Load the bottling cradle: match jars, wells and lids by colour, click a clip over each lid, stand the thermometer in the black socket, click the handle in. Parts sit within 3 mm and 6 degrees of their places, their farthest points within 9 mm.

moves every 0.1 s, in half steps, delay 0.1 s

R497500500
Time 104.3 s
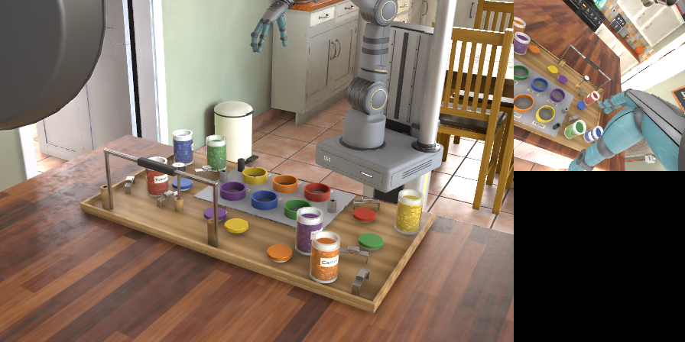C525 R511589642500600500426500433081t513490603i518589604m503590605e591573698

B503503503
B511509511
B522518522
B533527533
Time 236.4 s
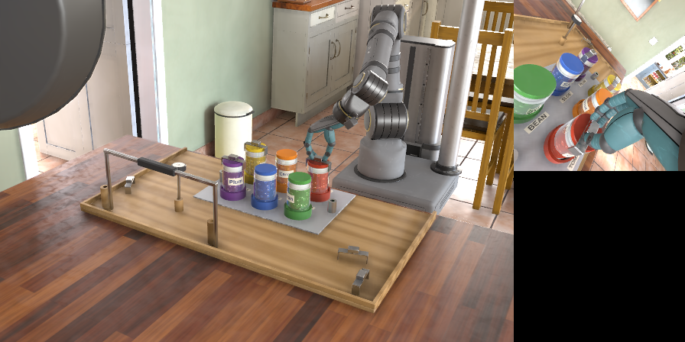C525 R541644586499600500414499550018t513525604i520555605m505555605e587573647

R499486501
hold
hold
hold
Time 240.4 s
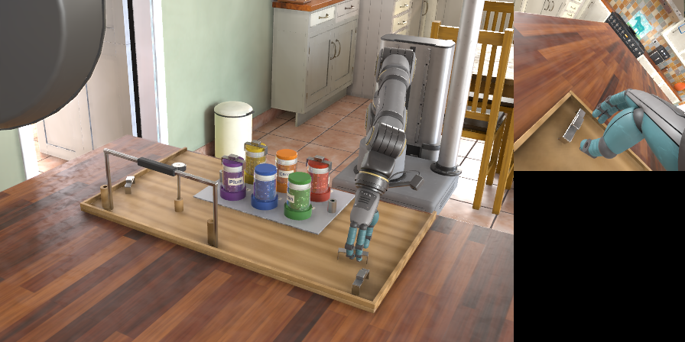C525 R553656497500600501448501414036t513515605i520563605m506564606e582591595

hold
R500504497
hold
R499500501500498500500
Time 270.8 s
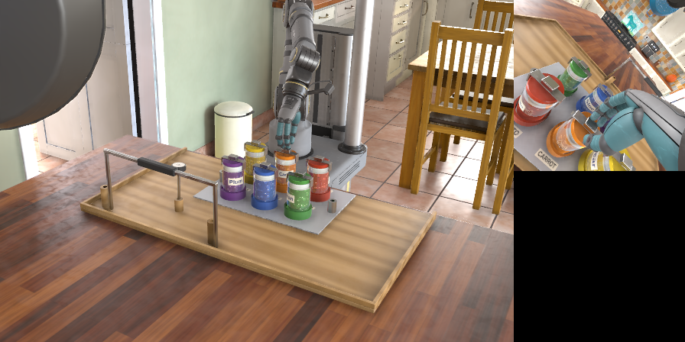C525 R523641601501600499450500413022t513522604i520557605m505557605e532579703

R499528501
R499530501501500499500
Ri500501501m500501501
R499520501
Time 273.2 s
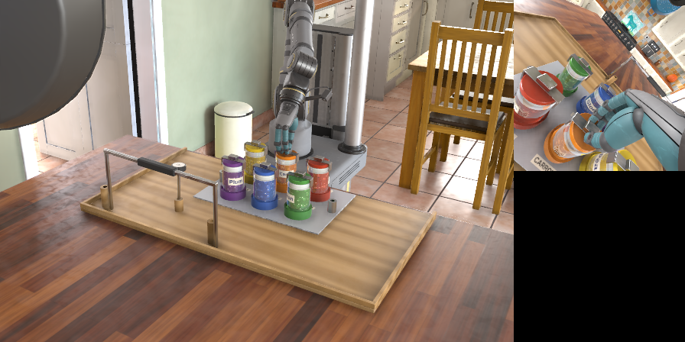C525 R521644598502600498450499413012t513526605i520550606m505550605e532577699

R499488499i499491497
R499486499m499493497
hold
hold
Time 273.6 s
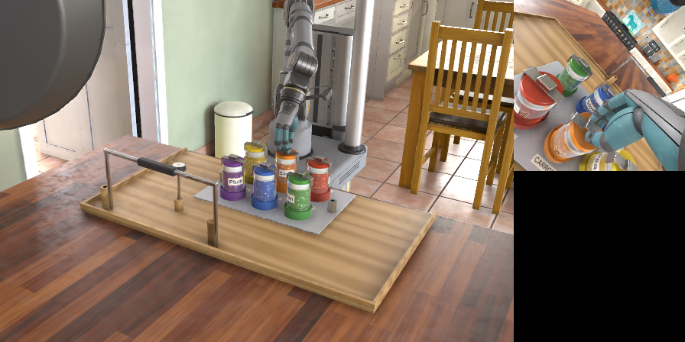C525 R521644598502600499450500413011t513527604i520550605m506550605e532577699

hold
R497494500
hold
hold
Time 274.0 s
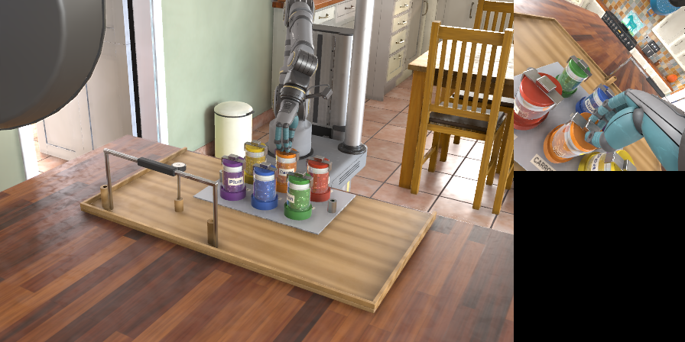C525 R521643598502600499450500413011t513527604i521550605m505550605e532577699

hold
R499506499t502514495i498492497m500494497
R499514499t501506499i499497499m500497499
Rt500499500i500501500m500501500
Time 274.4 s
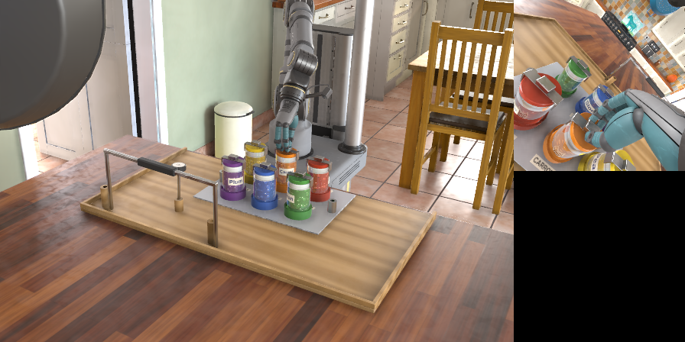C525 R521643598502600498450499413011t513527604i521550605m505550605e532577699

Rt500499500
Rt500499500i500502500m500502500
R497498500t500498500i500502500m500502500
R492482497t500496500i500505500m500505500
R479464492500502500500t500498500i500503500m500502500
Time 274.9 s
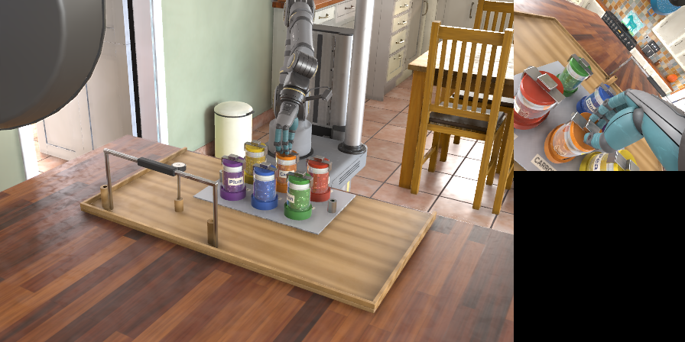C525 R521644598502600498450499413016t513524605i521552606m505552605e532577699

R450456478500504500500t500494500i500507500m500507500
R419456463499508501500t500489500i500511500m500511500
R393466452499510501500t500488500i499513500m500513500
R379476446497510503500
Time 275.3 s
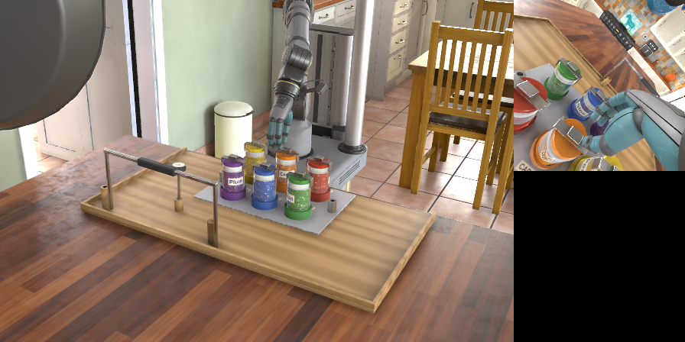C525 R517639596502600498449499414026t513520605i521558606m505558605e531576697

R372484445498510504500m500505500
R372490445498510504500
R370494443497512503500
R370498443497512503500
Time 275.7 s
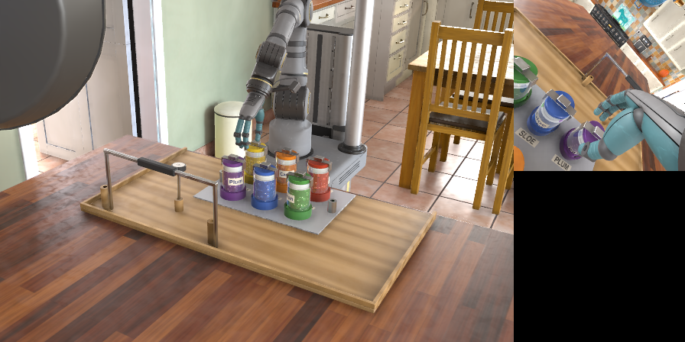C525 R496635587500600498444498417047t512510605i520569606m505569605e529574685

R370500443497512503500
R372502445497510503500
R373504443497510503500
R379508446497510503500
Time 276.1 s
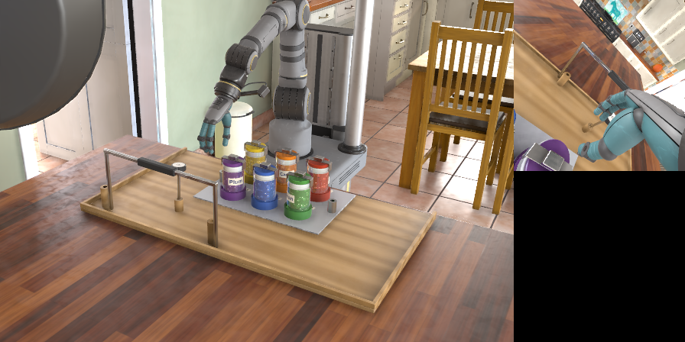C525 R476635578499600497439497421047t512509605i520569606m505570605e525573670

R398514455
R423518468499506501500
R454514480
R478508491499502501500
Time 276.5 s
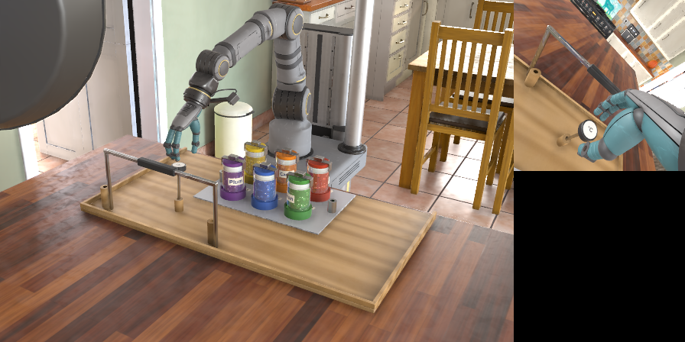C525 R459636570498600496436496424048t512509605i520569606m505570605e519576657

hold
hold
hold
hold
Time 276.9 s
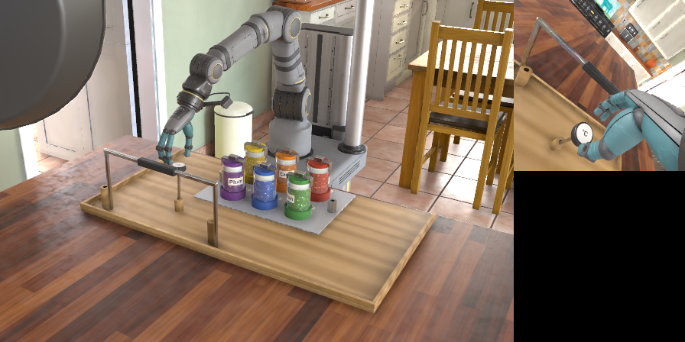C525 R456637569498600496435495424048t512509605i520569606m505570605e518577655

hold
hold
R500498500
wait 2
R499514501
R500528503t500503500i500498500m500497500
R500538503t500505500i500499500m500498500
R500534500t501510499i500496499m500496499
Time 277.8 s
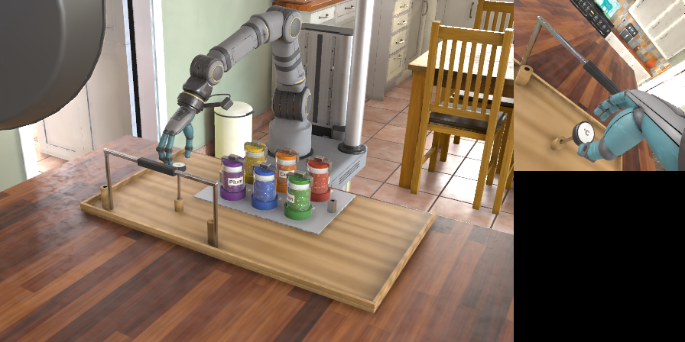C525 R456638569498600496435495424047t512510605i520569606m505570605e518577655

R500524500t500502500i500499500m500499500
Rt500498500i500499500
hold
Rt500502500i500497500m500497500
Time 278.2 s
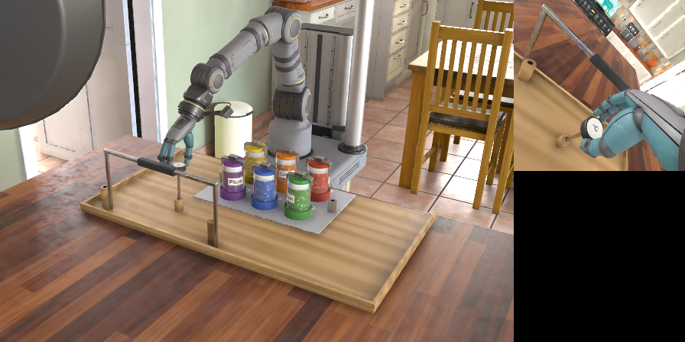C525 R456644569498600496435495424039t513515604i520567605m505567605e517578654

Rt500505500i500495500m500495500
Ri500495500m500495500
Rt500504500i500495500m500495500
Rt500504500i500495500m500495500
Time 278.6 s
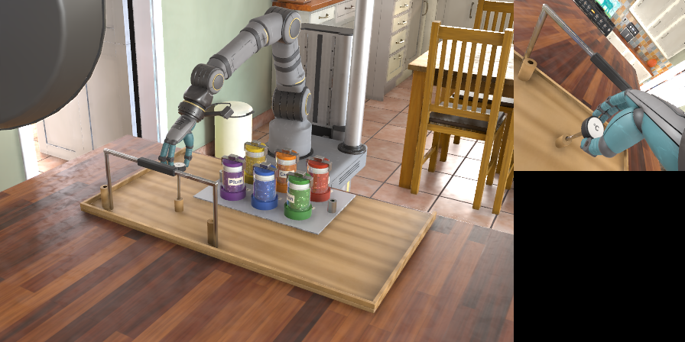C525 R456644569498600496435495424033t513517604i520562605m505563605e517578654

Rt500499500i500495500m500495500
Rt500503499i500498499m500499499
Rt501511498i500497499m500497499
Rt501518496i499495499m500495498
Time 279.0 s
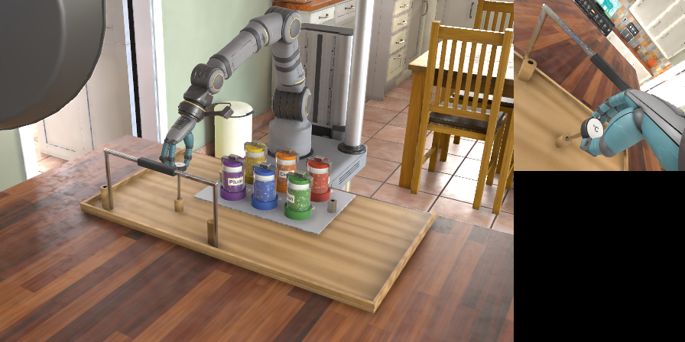C525 R456644569498600496435495424030t513516605i520559606m505559606e518577654

Rt501517496i499493499m500494498
R499496501t501516496i499491498m500492498
R497478500m500491497
R499452501
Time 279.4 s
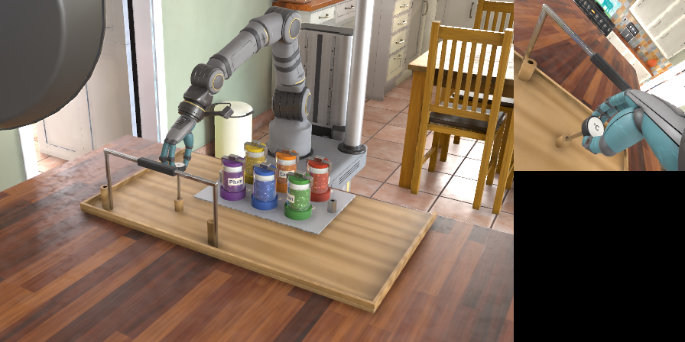C525 R456644569498600496435495424027t513520604i520560606m505560605e518577654

R500418503500506500500t501516496
R505392509500512500500
R519386529501522499500
R535396552501530499500
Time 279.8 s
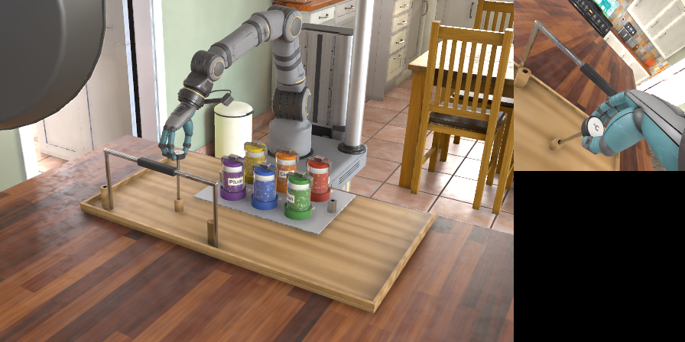C525 R456636570498600496434495425027t513520604i520559605m506559605e519577656

R551430581503534497500
R563466600501536499500
R570494613503538497500
R574510617503538497500
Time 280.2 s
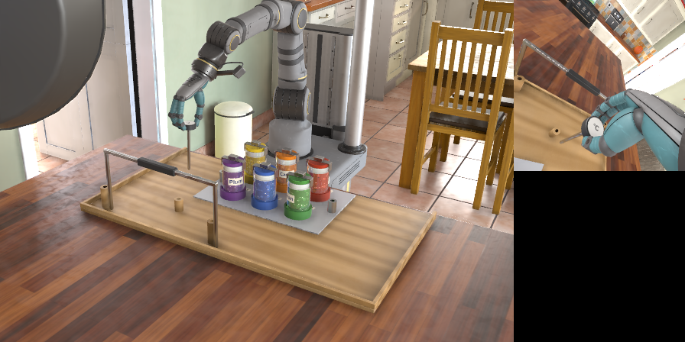C525 R463620580498600497422496438027t513520604i520559605m506559605e523573667

R575516619503538497500
R577520617503538497500
R577520617503538497500e526522610
R575522616503538497500
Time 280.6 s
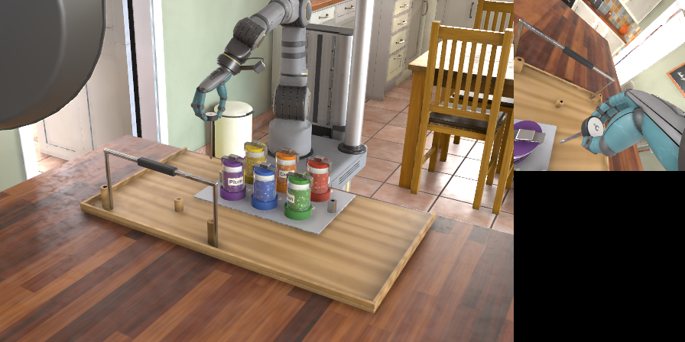C525 R475622599499600497411498455027t513520604i520559605m506559605e528574687

R572528613503536497500
R566538606503536497500
R551548581503530497500
R533552554503522497500
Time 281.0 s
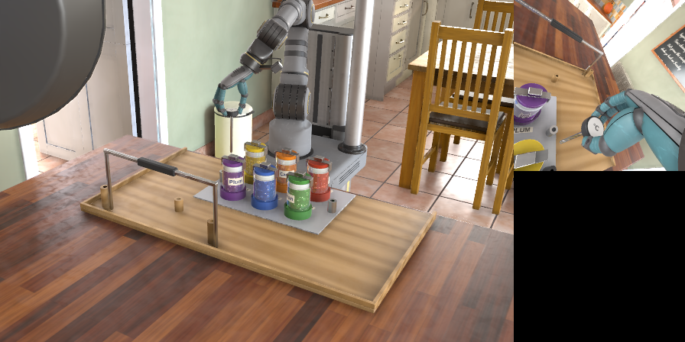C525 R487626617499600498403499474027t513520604i520559605m506559605e533579703

R517542528
hold
hold
hold
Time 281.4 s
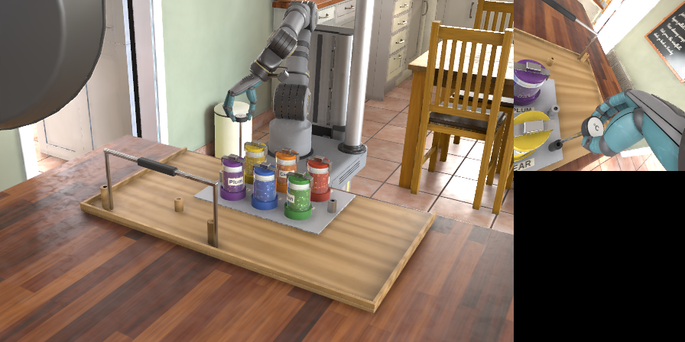C525 R492632624500600499401500483027t513520604i520559605m506559605e535581707

hold
Rt502516496
hold
hold
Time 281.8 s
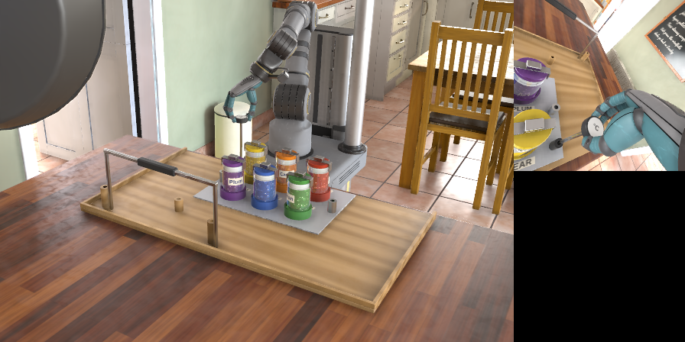C525 R492633624500600499401500484027t513520604i520559605m506559605e535581707

R497500497
hold
hold
hold
hold
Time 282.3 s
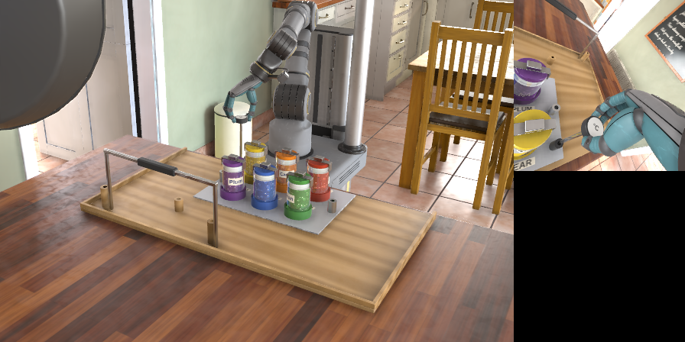C525 R492633624500600499401500484027t513519604i520559605m506559605e535581707

R499502499501500499500
R499504499
R500510500
R500512500
R497514500
R497510500
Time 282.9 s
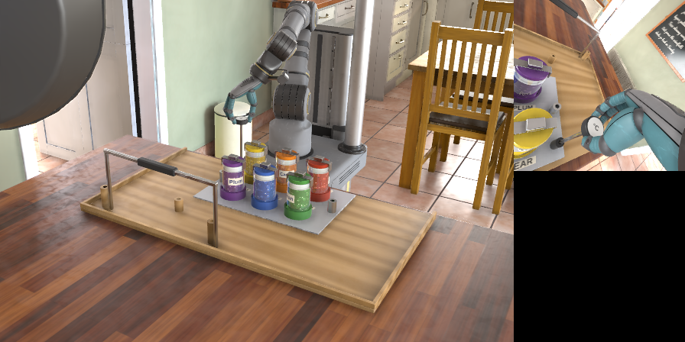C525 R492634624501600500401501484027t513519604i520559605m506559605e535581707

hold
R499502499
hold
hold
R499512499
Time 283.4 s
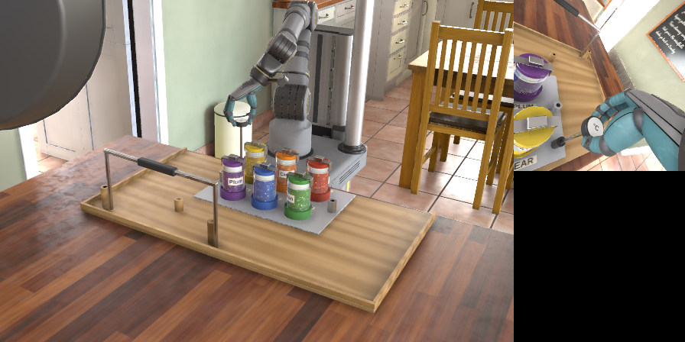C525 R492635624501600500401501484027t513519604i520559605m506559605e535581707

R497522500
R497532500
R497534500
R499530499
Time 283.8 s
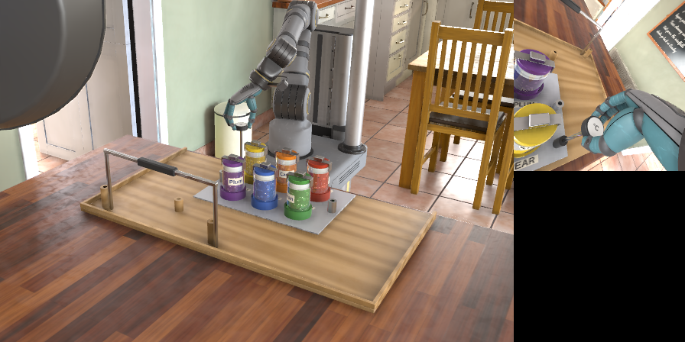C525 R492638624501600500401501484027t513519604i520559605m506559605e536581706

R499526499
hold
hold
hold
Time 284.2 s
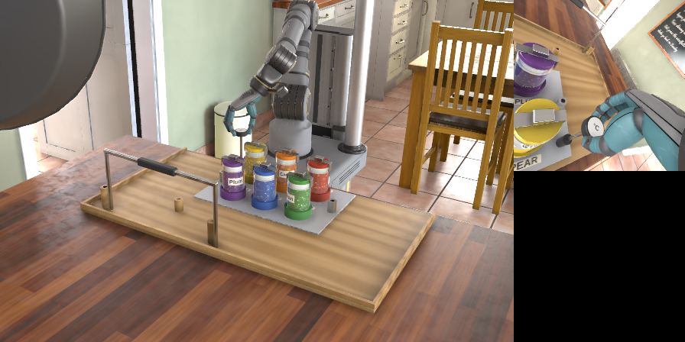C525 R492642624501600500401501484027t513519604i520559605m506559605e536580706

hold
Rt501509498i499496499m500496499
R499502499t500501500i500500501m500499500
Rt500499500i500501500m500501500
Rt500499500i500501500m500502500
Rt500498500i500502500m500502500
R497496497t500498500i500503500m500503500
R493478493t500492500i500508500m500508500
R487458480t500501500i500499500m500499500
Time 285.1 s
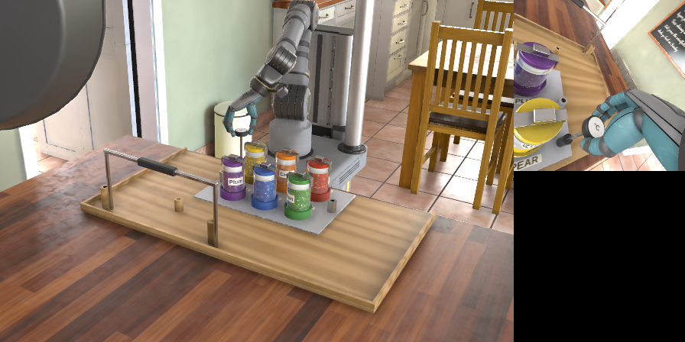C525 R492643624501600500401501484033t513516605i520562606m506562605e536580705

R468446448m500497500
R449446416
R435454389500494500500
R427462377500486500500
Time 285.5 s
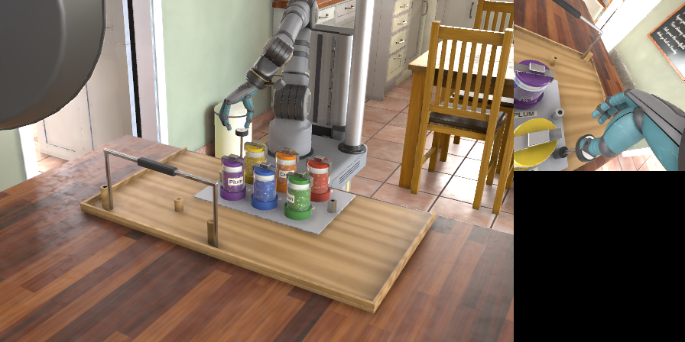C525 R489636619501600500401501484034t513516605i520562606m506562605e534577699

R425470373499474501500
R422476373499462501500t499500500
R422480373499452501500
R422480373499448501500
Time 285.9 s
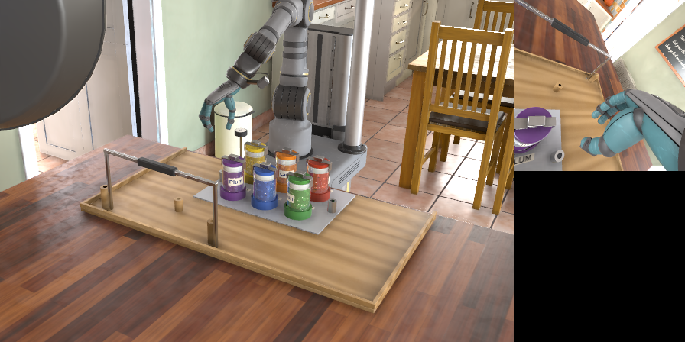C525 R479630600501600500403501476032t513517605i520561606m506562605e528573680

R422482373499446501500
R424482371499446501500
R424484371497446503500
R424486371497446503500
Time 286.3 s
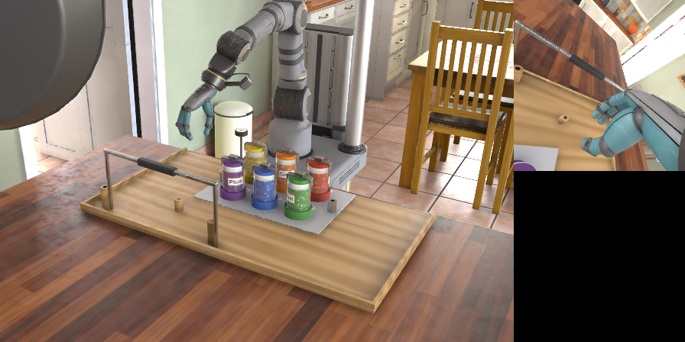C525 R465627578502600501415502447032t513517605i520561606m506562605e522574663

R425490373496446501500
R427494377497448500500
R437502394497456500500
R449508419497466500500
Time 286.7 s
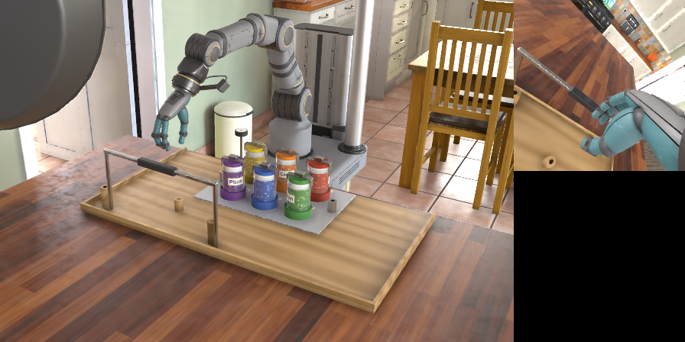C525 R454625557501600501434501425032t513517605i520561606m506562605e511583644

R468508451
R482504475
hold
hold
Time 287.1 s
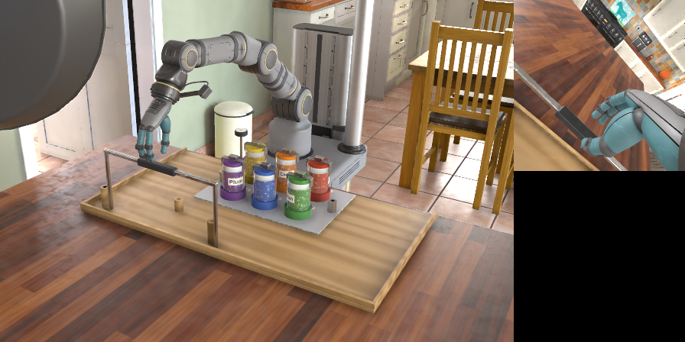C525 R447626547501600501445501416032t513517605i520561606m506562605e501595634

hold
hold
R500516503
R500532503t500503500i500497500m500497500
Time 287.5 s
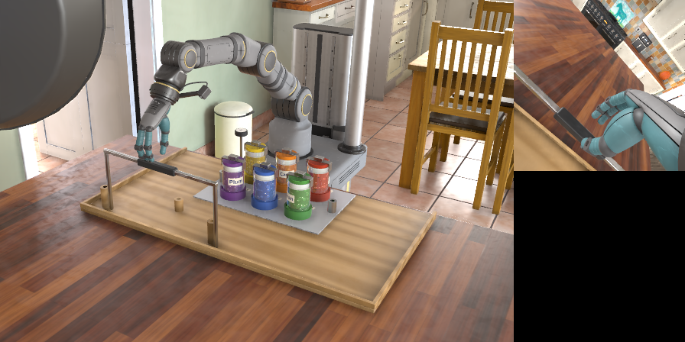C525 R447626546501600500446500416032t513517605i520561606m506562605e501595634

R500542503t500504499i500497499m500499499
R501540501t501509498i499494499m500496499
R500528500t500502500i500498500m500499500
Rt500505499i500497499m500497499
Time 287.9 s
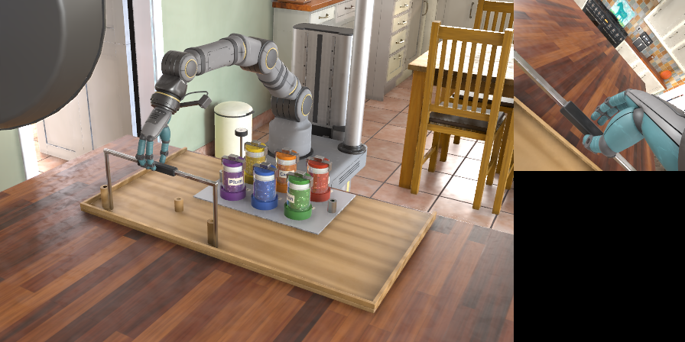C525 R447633547501600500446500416022t513523603i520557605m506559604e502594635

Rt500497501i500502500m500500501
Rt500500501i500498500m500499501
Rt500502501i500497501m500497501
Rt500504500m500495500
